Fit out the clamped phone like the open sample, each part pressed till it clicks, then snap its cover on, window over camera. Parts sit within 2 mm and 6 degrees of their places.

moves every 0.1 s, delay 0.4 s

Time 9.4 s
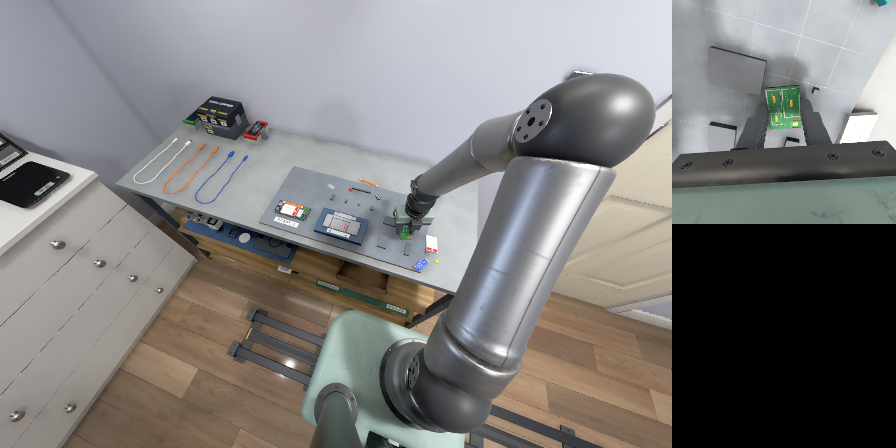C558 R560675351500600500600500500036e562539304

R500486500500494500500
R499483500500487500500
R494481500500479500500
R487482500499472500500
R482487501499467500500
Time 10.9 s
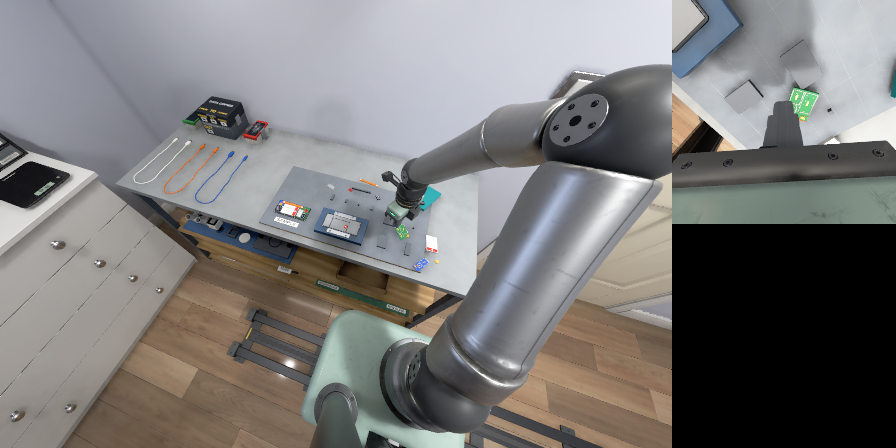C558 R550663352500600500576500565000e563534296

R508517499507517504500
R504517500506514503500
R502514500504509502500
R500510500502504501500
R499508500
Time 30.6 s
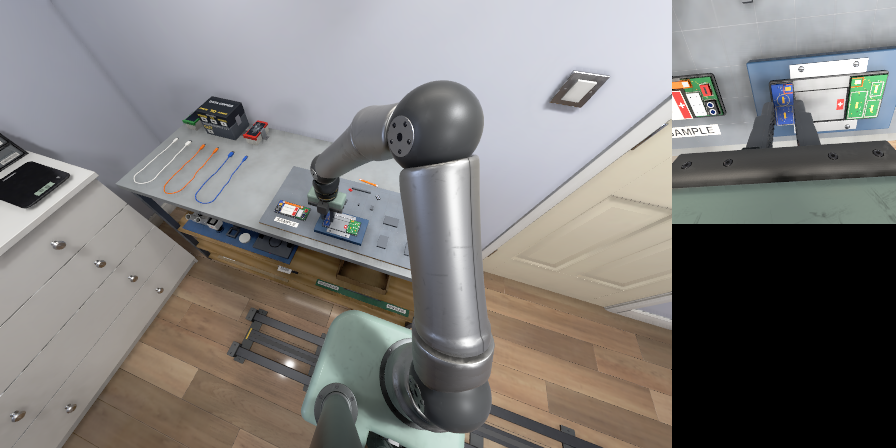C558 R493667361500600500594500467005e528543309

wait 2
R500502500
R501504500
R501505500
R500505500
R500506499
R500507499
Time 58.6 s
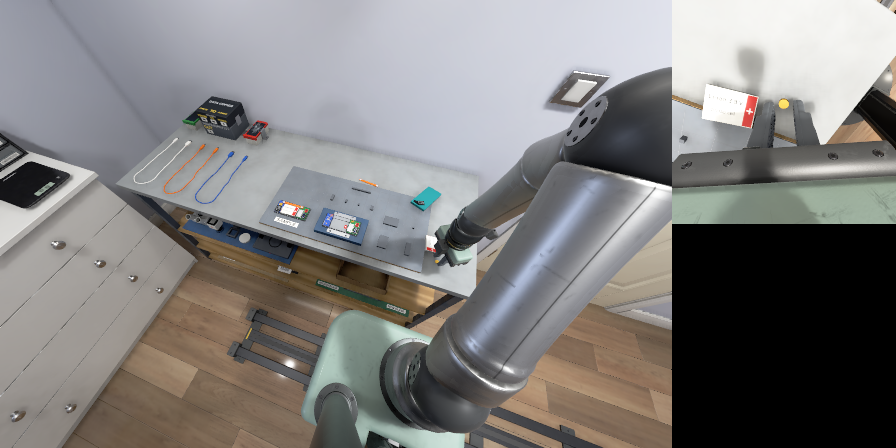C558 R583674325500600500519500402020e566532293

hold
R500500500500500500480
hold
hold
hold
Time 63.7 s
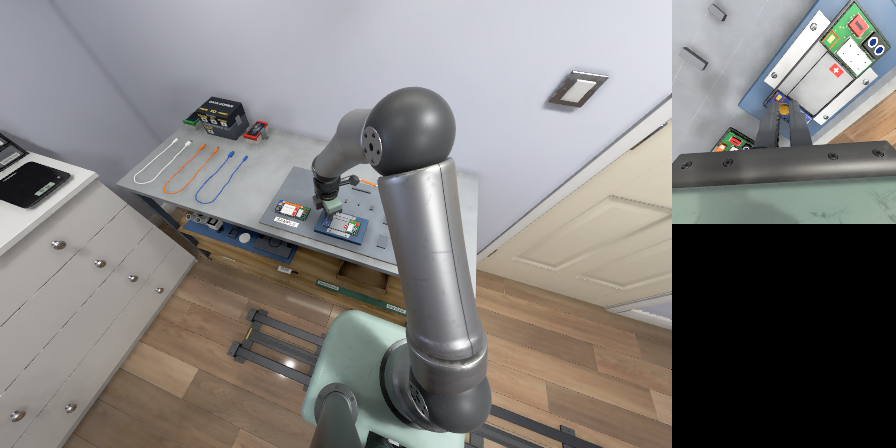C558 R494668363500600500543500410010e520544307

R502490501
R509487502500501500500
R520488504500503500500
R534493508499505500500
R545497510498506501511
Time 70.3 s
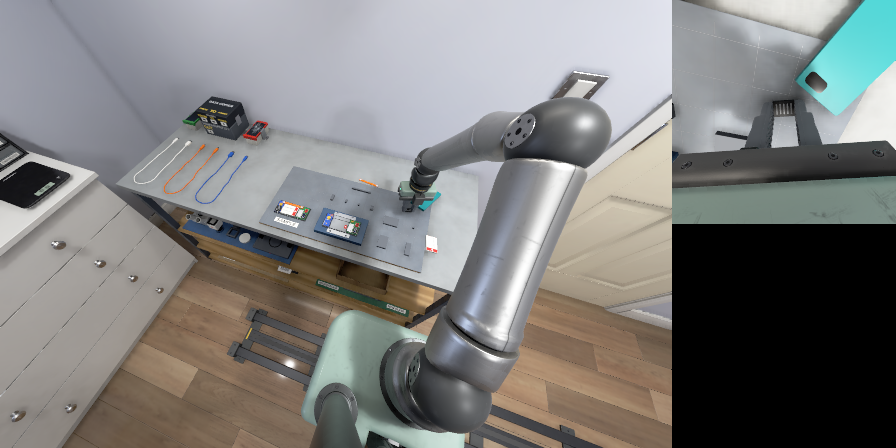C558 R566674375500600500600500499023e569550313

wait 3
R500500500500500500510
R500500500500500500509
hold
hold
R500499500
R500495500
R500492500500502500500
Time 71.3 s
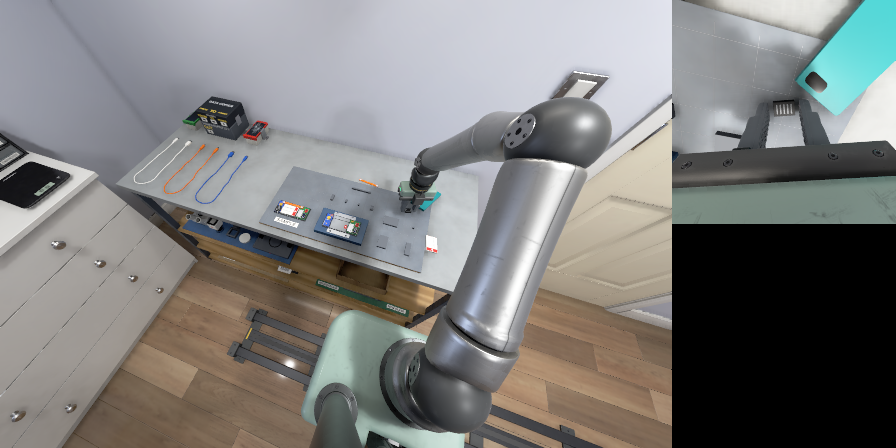C558 R566674375500600500600500499032e569550313

R500492500500509500500
R500493500500517500500
R499494500500526500500
R500495500500534500494
R500496500500537500500
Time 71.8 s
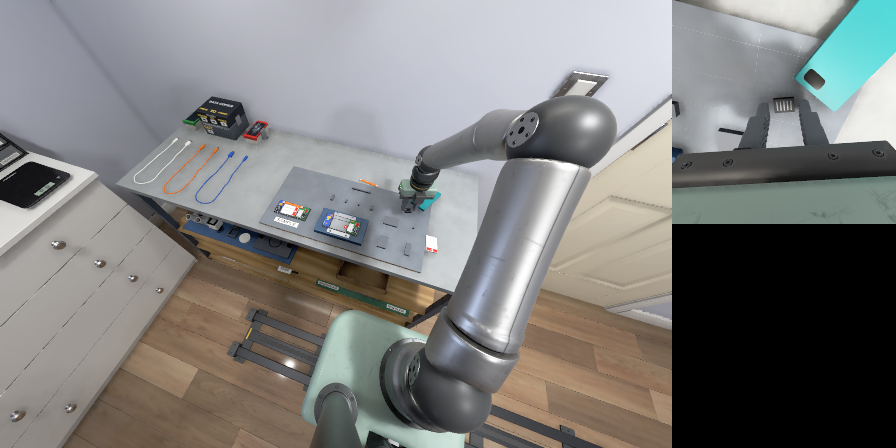C558 R566672375500600500600500496032e569549312

R500496500500537500500
R500496500500537500500
R500497500500537500500
R500499500500537500500
R500501499500536500500
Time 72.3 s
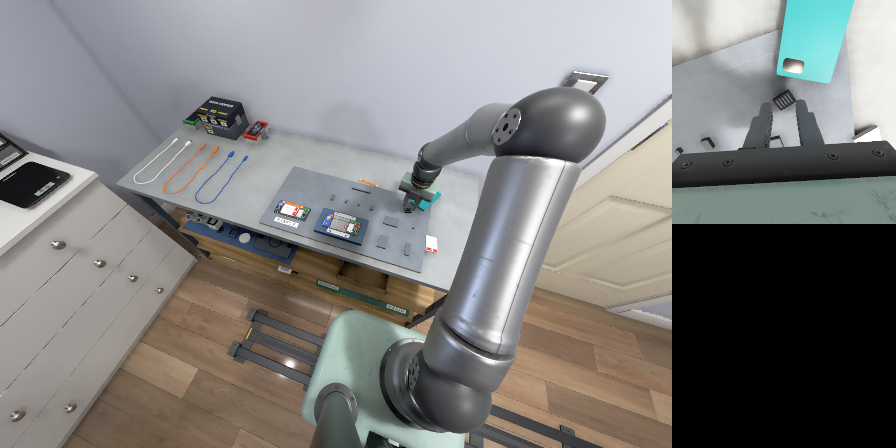C558 R566669375500600500577500437026e561546311

R500503499500533500500
R500503500500527500500
R500503500499520500500
R500502500500512500500
hold
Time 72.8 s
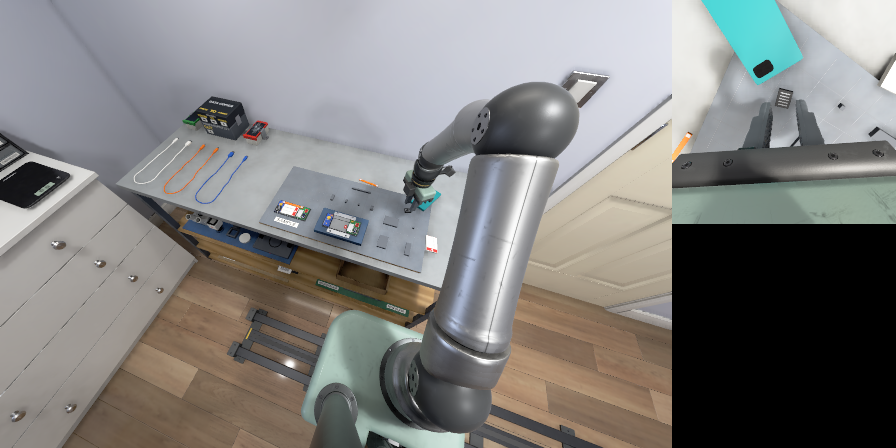C558 R566668375500600500526500403026e555545312

R500500500500501500500
hold
hold
R500505500500501500500
R500510501500502500500
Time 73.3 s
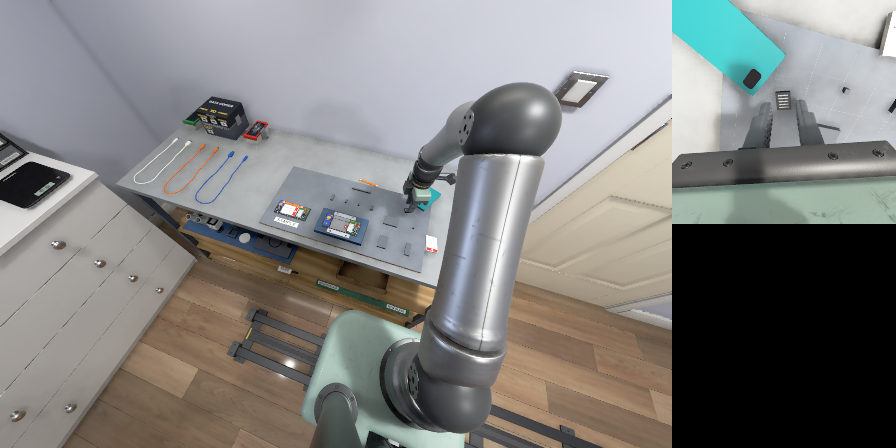C558 R566669375500600500499500400026e552546313

R500511501
R500510500
R500507500
R500505500
hold
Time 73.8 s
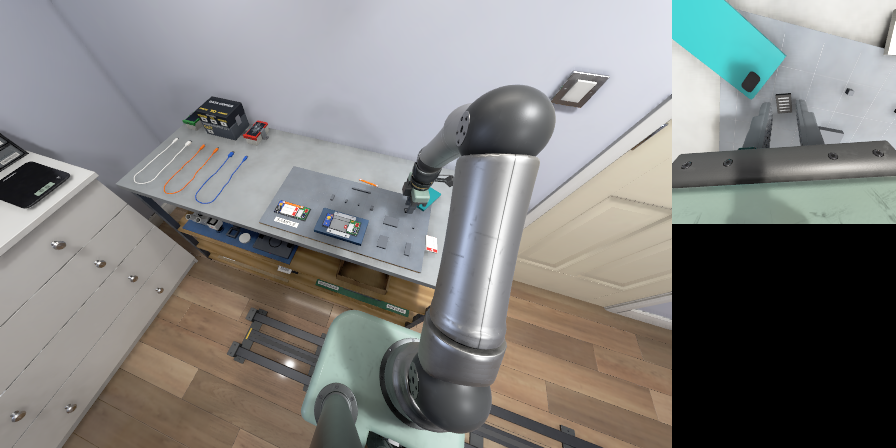C558 R566672375500600500497500400026e552547314

hold
R500500500500500500474
hold
hold
hold
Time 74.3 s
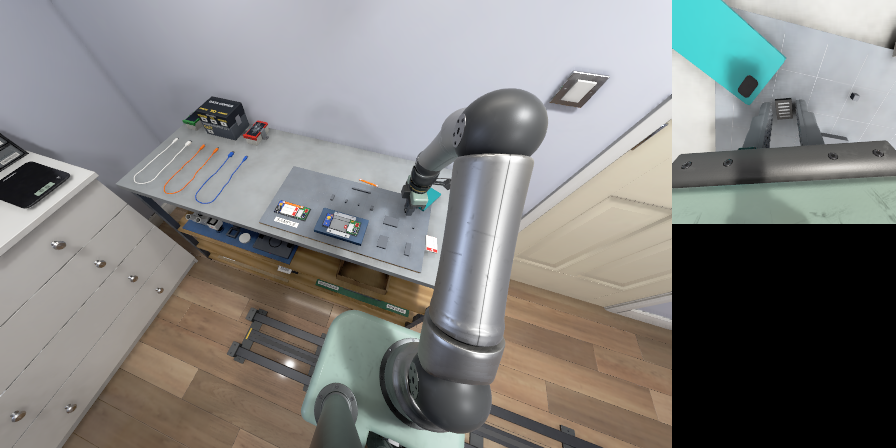C558 R566675375500600500497500400026e552549316

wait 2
R500495500
R500489500
R499482499500497500500
R495478499500494500500
R482478496500490500500
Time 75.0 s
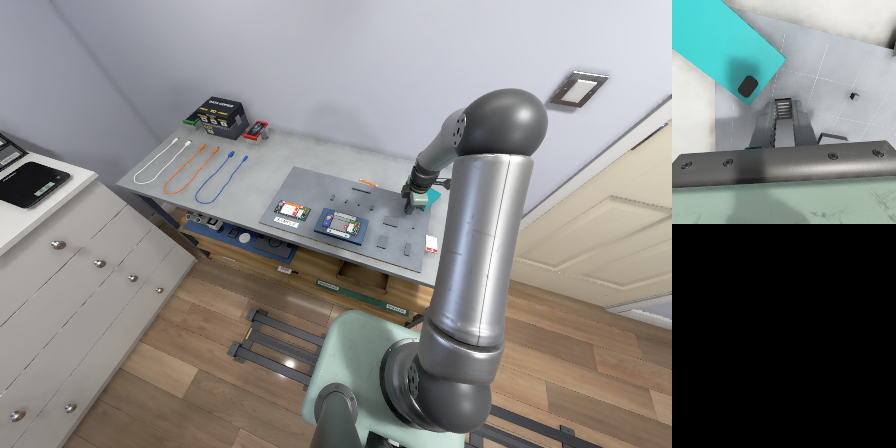C558 R566675375500600500497500400017e552549316

R469482493500486500500
R461490490500482500500
R458497490500481500500
R458500491499480500500e489495495
R458500491499479500500e491496496
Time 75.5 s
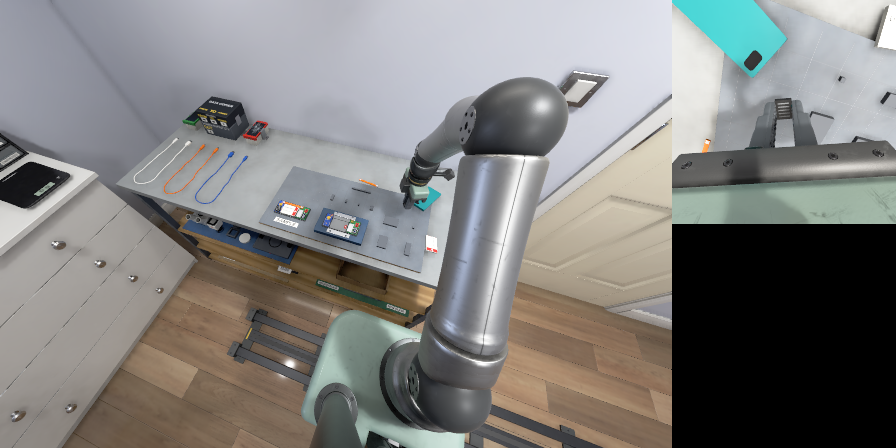C558 R561665374500600500509500400017e550543311

R459500491500479500500
R459500490500478500500
R459500491500478500500
R460500491500479501500
R459500490500479501500
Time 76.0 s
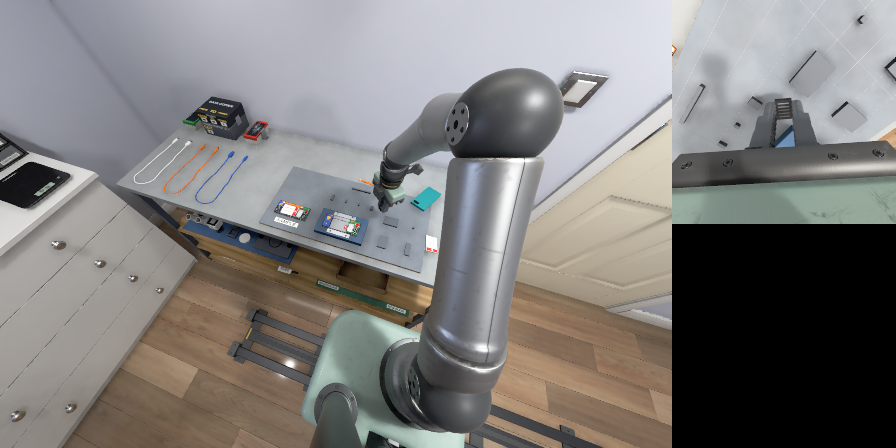C558 R538663369500600500546500411017e543539306

R458500490500479500500
R457500491500480500500
R458501491500481500500
R461502491500484500500
R465504492500487500500
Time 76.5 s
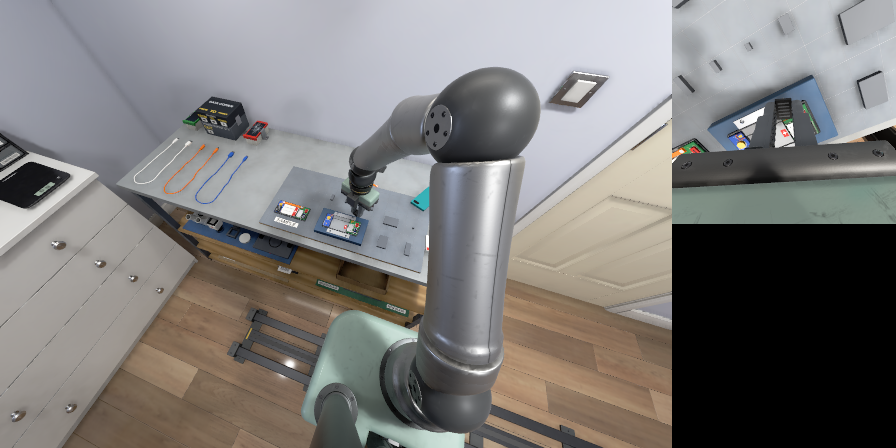C558 R515663363500600500578500437017e537538305

R475506494500491501500
R486508497500494500500
R495506499
hold
hold
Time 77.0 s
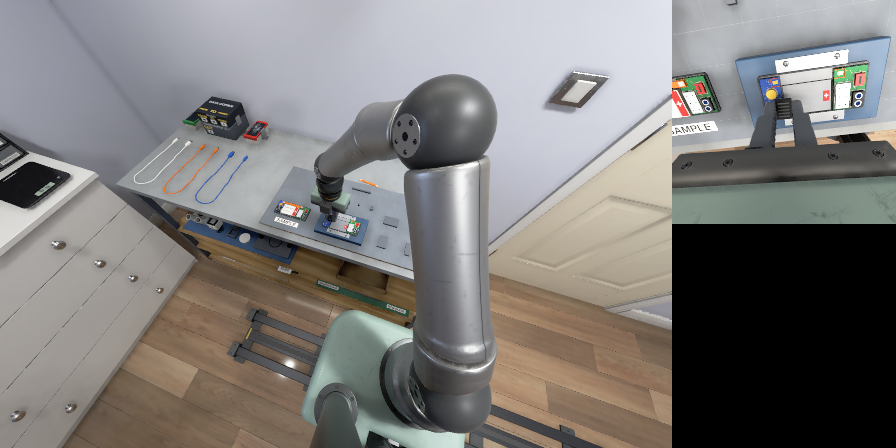C558 R494664359500600500593500463017e528540305

hold
hold
R500501500
R500503499500499500500
R500505500
R500505500
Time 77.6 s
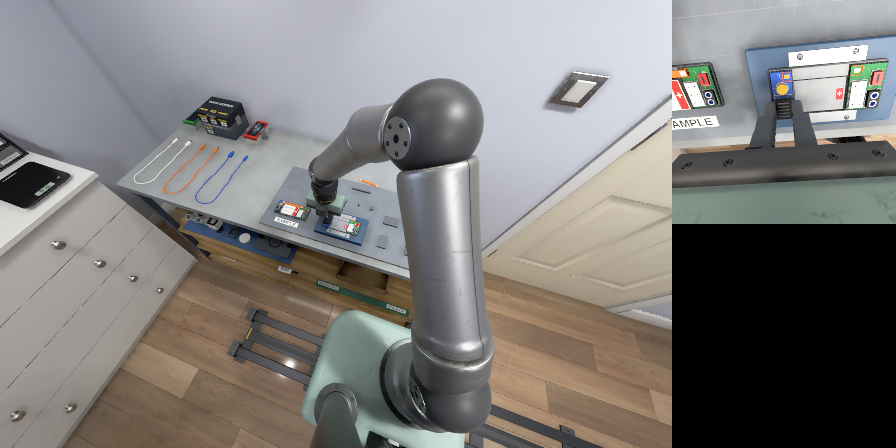C558 R492666358500600500594500467017e526541306

R500504500
R500504500
R500505500
R500506500
R500508499
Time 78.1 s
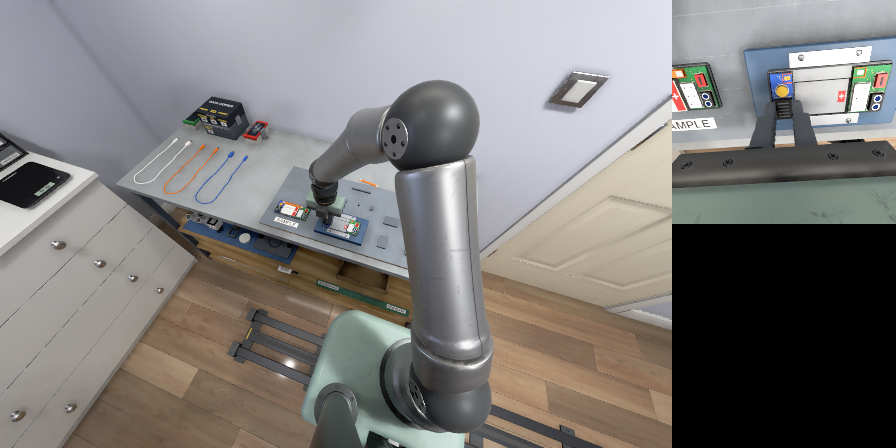C558 R492668358500600500595500468017e526542307

R500509499
hold
hold
R500505499
R500501500499500500510
R500500500500500500505
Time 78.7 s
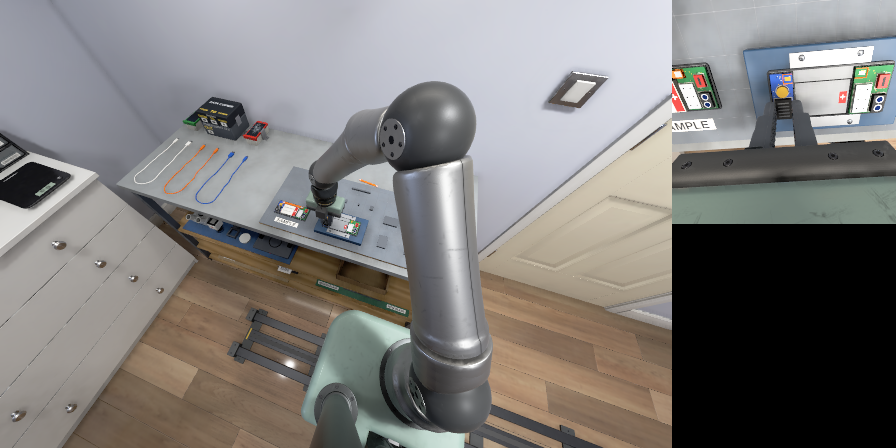C558 R492669358500600501595500468017e525543308

hold
hold
R500499500
R500495500
R501490499
R509488498500500501500
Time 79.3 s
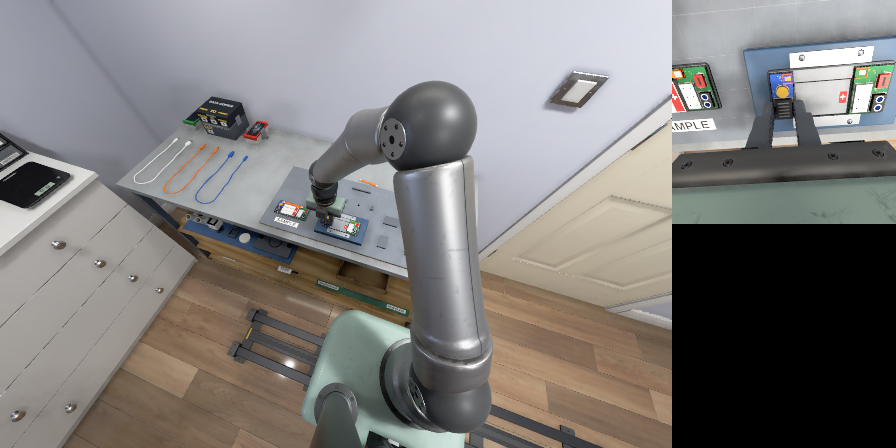C558 R492669358500600500595500468022e525543307

R519488497
R533492494501499502500
R543497491501498502526
R549499490501498503500
R550500490501498503500
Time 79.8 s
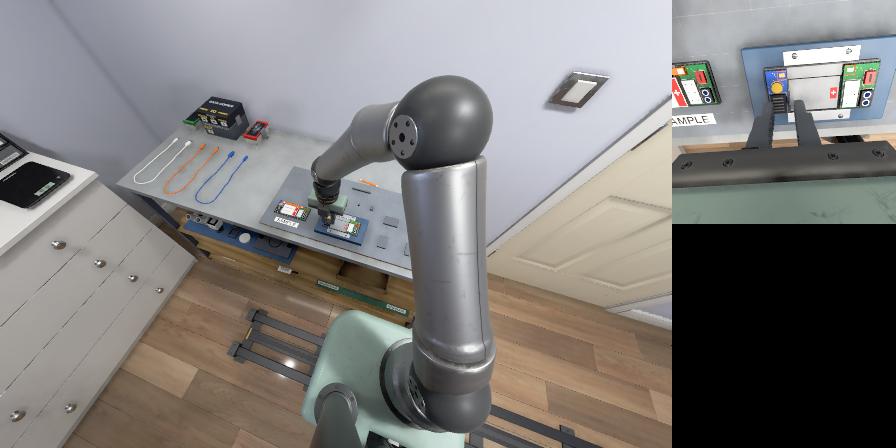C558 R495664357500600500595501468022e527540305

R551500490502497503500
R550500490502497503500
R550500490502498503500
R550500490502497504500
R550500490501497504500
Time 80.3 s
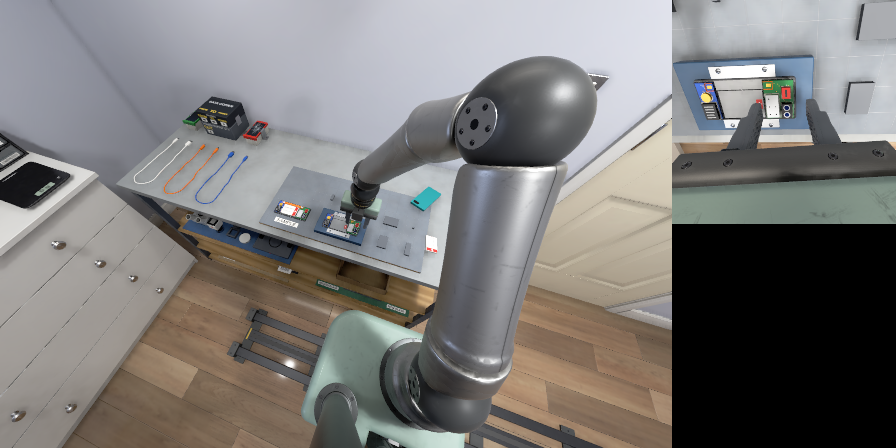C558 R519663353495600503596506471048e542534299

R551500491501497504500
R551500491502498503500e538502485
R551501490502498503500e537503484
R551501489501497503500
R549502490501498503500
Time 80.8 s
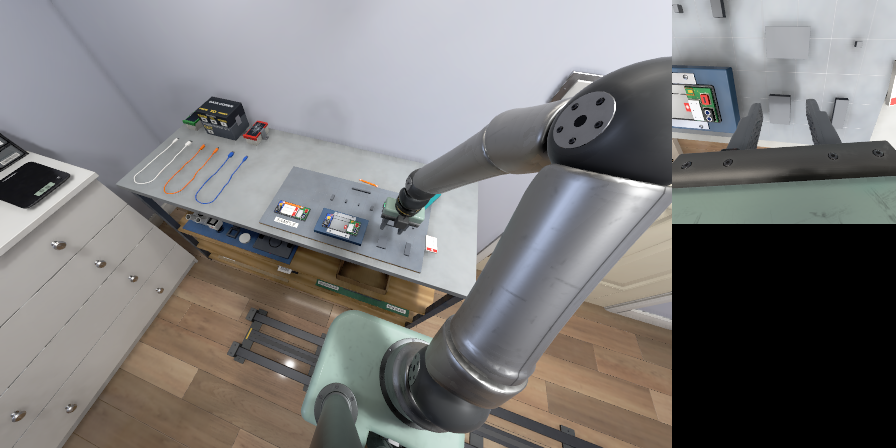C558 R547663347487599506596514477048e560531292

R543507491501498503500
R536513493
R520516496500499501500
R506515499
R500510500
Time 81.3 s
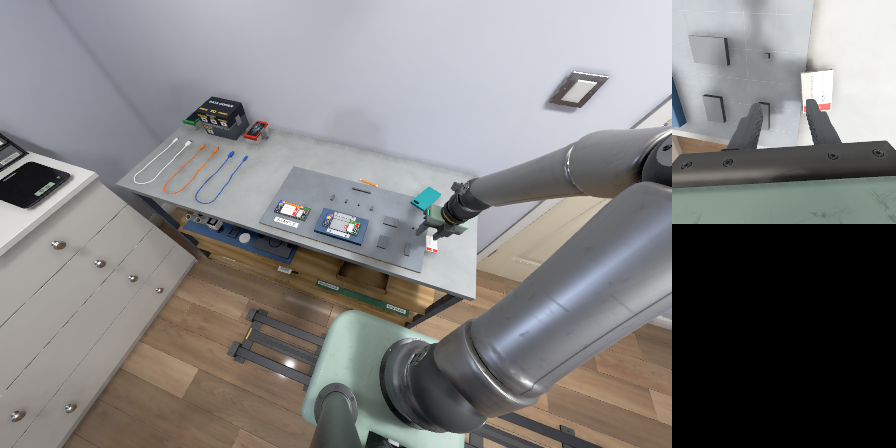C558 R575664342481598508596521482048e580533284

hold
hold
hold
R499504501500500501500
R499509501500500502500
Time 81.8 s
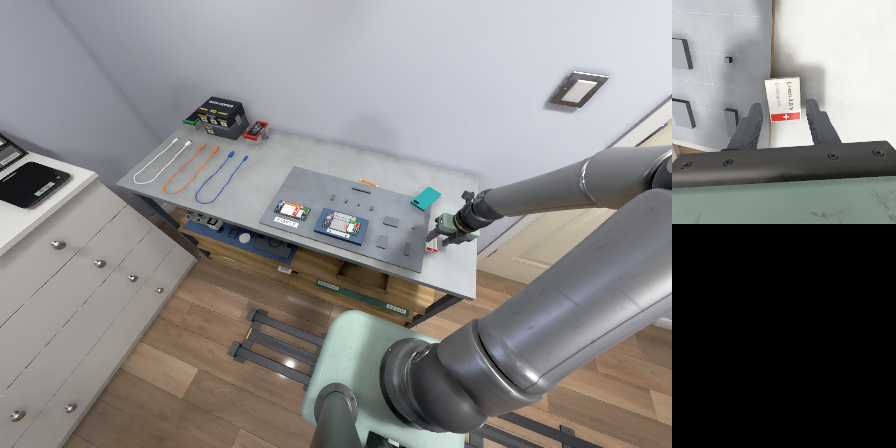C558 R582670340479597508596522483048e589538285

R499511501
R498510500
R498507500
R499504501
hold
hold
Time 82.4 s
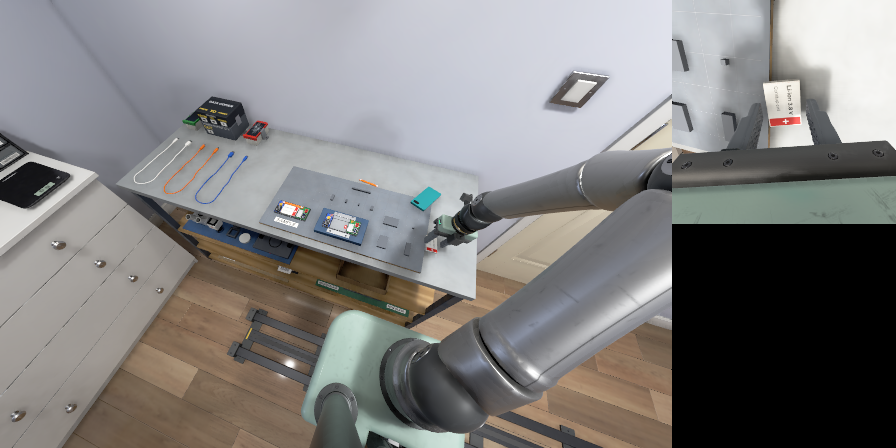C558 R581673340477597508596524483048e591540287

R500500499500500500460
R500500499500500500460
R500500500500500500460
R500500500500500500490
R500500500500500500490
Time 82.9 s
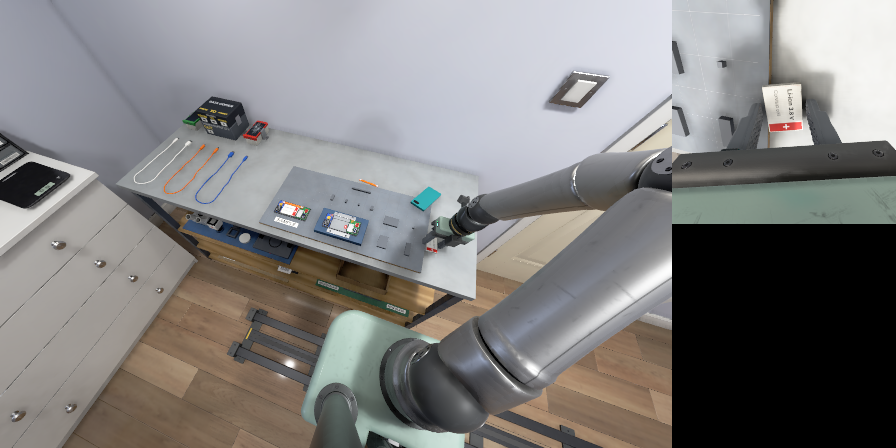C558 R581675341477597508596524483048e592542288

R500500500500500500490
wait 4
R501495500
R502489500
R500482500500497499500
R495476501500493499500
R481476503499488498500
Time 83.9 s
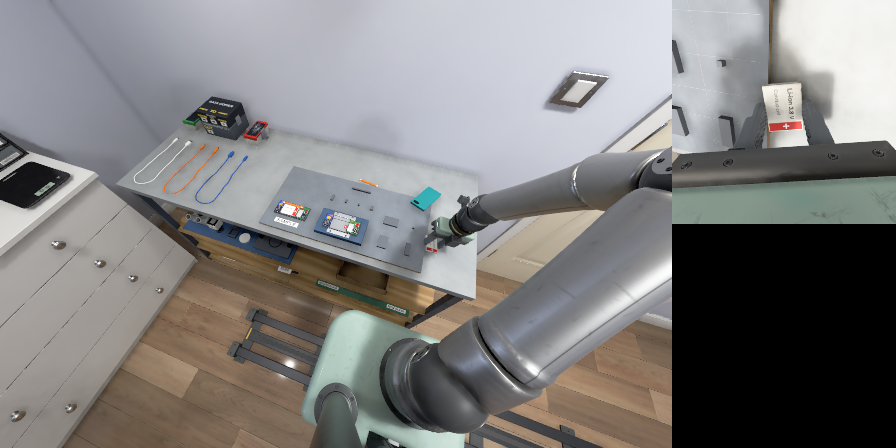C558 R581675341477597508596524483039e592542288

R467481506499483497500
R458490509499480497500
R456497509500479497500
R456500509500478496500
R456500509500477496500
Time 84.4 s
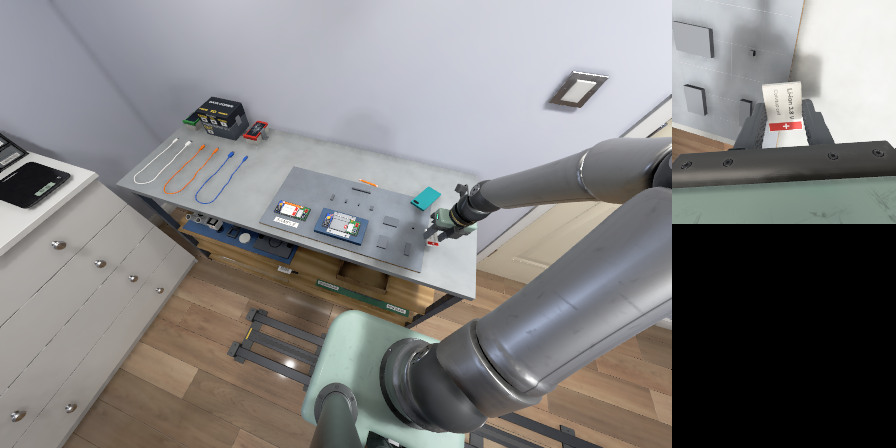C558 R576664342479598505598521496039e586536284

R457500509501476496500
R458500508502476497500
R457500508502476497500
R457500509502476496500
R457500509502477496500
